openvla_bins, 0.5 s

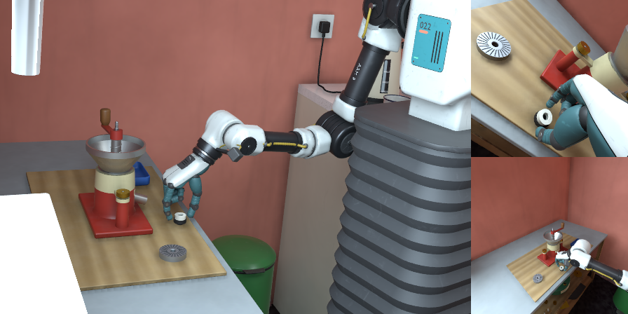R -129 130 1649, -9 94 33, -90 7 -44, 23, tips 15 20 125, 15 71 126, 7 44 65, -10 42 58, -22 41 52. Base. Camera 714, 8 -94 -33

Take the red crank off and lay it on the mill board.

128 126 127 128 128 128 64 128 129 128 128 127 128 128 128 132 128 128 132 128 127 132 128 128 128
